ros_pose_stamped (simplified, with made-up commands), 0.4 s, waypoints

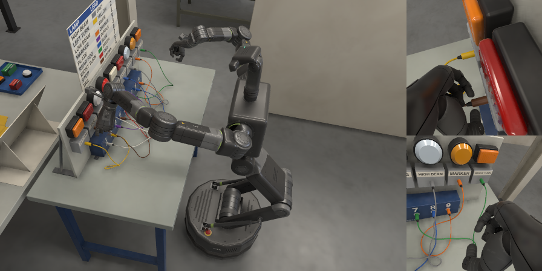R 449 -322 278, 21 27 -94, 78 -63 -1, 11, tips 18 29 106, 18 66 107, 7 44 74, -10 40 66, -21 39 60. L 667 205 194, 41 -24 -88, 14 -94 32, 11, tips 15 -29 106, 18 -65 108, 6 -44 65, -10 -42 57, -22 -41 52. Base. Camera 63 1138 1299, 8 -68 -73, -98 -20 8
right_pose: {position: {x: 0.4488, y: -0.3225, z: 0.2778}, orientation: {x: -0.888, y: -0.426, z: -0.157, w: 0.079}}
right_gripper: {position: 0.0112}
right_thumb: {thumb_x: 0.0177, thumb_y: 0.0285, thumb_z: 0.1064}
right_index: {index_x: 0.0175, index_y: 0.0659, index_z: 0.1074}
right_middle: {middle_x: 0.0067, middle_y: 0.0436, middle_z: 0.0738}
right_ring: {ring_x: -0.0096, ring_y: 0.0403, ring_z: 0.0658}
right_little: {little_x: -0.0209, little_y: 0.0389, little_z: 0.0600}
left_pose: {position: {x: 0.6675, y: 0.2046, z: 0.1944}, orientation: {x: 0.965, y: 0.103, z: 0.195, w: 0.144}}
left_gripper: {position: 0.0109}
left_thumb: {thumb_x: 0.0145, thumb_y: -0.0285, thumb_z: 0.1065}
left_index: {index_x: 0.0179, index_y: -0.0648, index_z: 0.1077}
left_middle: {middle_x: 0.0064, middle_y: -0.0441, middle_z: 0.0653}
left_ring: {ring_x: -0.0097, ring_y: -0.0417, ring_z: 0.0566}
left_little: {little_x: -0.0221, little_y: -0.0411, little_z: 0.0515}
base: {forward: 0.0000, left: 0.0000, turn_left: 0.000}

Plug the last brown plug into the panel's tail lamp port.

right_pose: {position: {x: 0.4476, y: -0.3222, z: 0.2785}, orientation: {x: -0.888, y: -0.426, z: -0.157, w: 0.078}}
right_gripper: {position: 0.0114}
right_index: {index_x: 0.0175, index_y: 0.0658, index_z: 0.1074}
right_middle: {middle_x: 0.0067, middle_y: 0.0445, middle_z: 0.0731}
right_ring: {ring_x: -0.0097, ring_y: 0.0405, ring_z: 0.0655}
right_little: {little_x: -0.0206, little_y: 0.0388, little_z: 0.0600}
left_pose: {position: {x: 0.5771, y: 0.2035, z: 0.2123}, orientation: {x: 0.963, y: 0.086, z: 0.206, w: 0.148}}
left_gripper: {position: 0.0117}
left_thumb: {thumb_x: 0.0168, thumb_y: -0.0279, thumb_z: 0.1063}
left_index: {index_x: 0.0169, index_y: -0.0658, index_z: 0.1077}
left_middle: {middle_x: 0.0065, middle_y: -0.0435, middle_z: 0.0739}
left_ring: {ring_x: -0.0097, ring_y: -0.0400, ring_z: 0.0654}
left_little: {little_x: -0.0208, little_y: -0.0395, little_z: 0.0588}
